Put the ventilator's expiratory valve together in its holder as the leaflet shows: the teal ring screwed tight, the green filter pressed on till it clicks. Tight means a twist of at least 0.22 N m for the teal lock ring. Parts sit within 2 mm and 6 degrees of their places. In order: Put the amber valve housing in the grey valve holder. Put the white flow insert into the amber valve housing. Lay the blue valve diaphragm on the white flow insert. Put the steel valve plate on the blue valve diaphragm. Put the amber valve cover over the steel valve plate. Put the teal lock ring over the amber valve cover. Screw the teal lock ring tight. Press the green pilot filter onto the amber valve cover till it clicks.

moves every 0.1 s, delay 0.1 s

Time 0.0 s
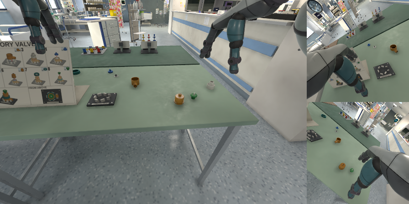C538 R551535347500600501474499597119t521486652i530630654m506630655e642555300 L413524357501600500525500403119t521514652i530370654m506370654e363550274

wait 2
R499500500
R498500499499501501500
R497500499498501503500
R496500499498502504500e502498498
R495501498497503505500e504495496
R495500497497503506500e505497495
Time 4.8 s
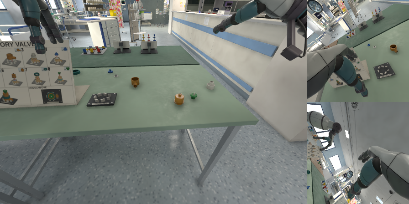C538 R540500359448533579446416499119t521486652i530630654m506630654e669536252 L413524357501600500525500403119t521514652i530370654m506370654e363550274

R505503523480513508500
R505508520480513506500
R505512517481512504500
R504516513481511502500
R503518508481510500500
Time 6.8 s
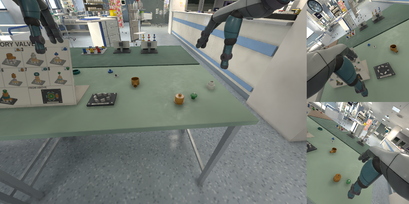C538 R549532354491599514474484595119t521486652i530630654m506630654e658530279 L413523357501600500525500403119t521514652i530370654m506370654e363550274

R503504489492501496500
R503503490494500496500e496494504
R502503491495500496500e498495503
R502502493496500497500e498495502
R501501495497500498500
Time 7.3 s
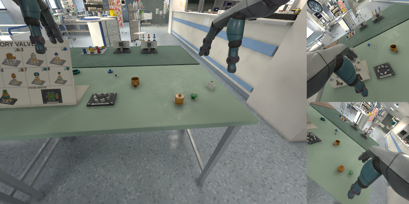C538 R551535347499600502474497596119t521486652i530630654m506630654e657528281 L413524357501600500525500403119t521514652i530370654m506370654e363550274

R501500497
hold
hold
hold
L500495500e498492498
L500489500500500501500e496484497
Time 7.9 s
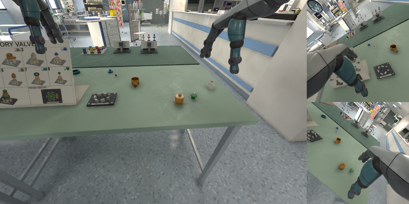C538 R551535347500600501474499596119t521486652i530630654m506630654e656527281 L413523357501600500525500403119t521513652i530370654m506370654e363549274

L500480500e495474496
L501475500e495469496
L501472500e495465494
L500475500e496469494
L499480500e496476493
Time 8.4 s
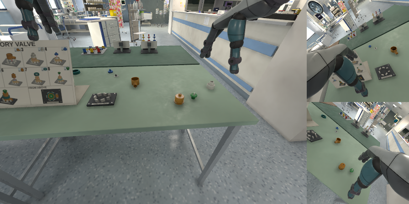C538 R551535347500600501474499596119t521486652i530630654m506630654e656527281 L413512357500600499525500403119t521514652i530370654m506370654e361533272

L499489500e497485495
L500494500e497489495
L500498500e497491495
Le497493495
hold
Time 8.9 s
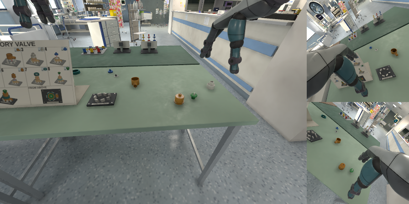C538 R551535347500600501474499596119t521486652i530630654m506630654e656527281 L413508357500600500525500403119t521514652i530370654m506370654e359527269

hold
hold
hold
B501502500
B503505499
B505508497
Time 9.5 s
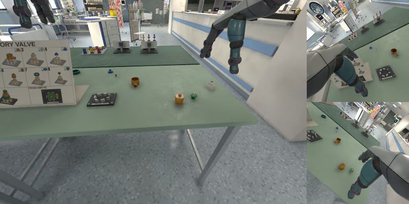C538 R551535347499600501474499596119t521486652i530630654m506630654e656527281 L413507357500600500525500403119t521514652i530370654m506370654e359527269

B507511496
B509515496
B511518495
B512521494
B514524493
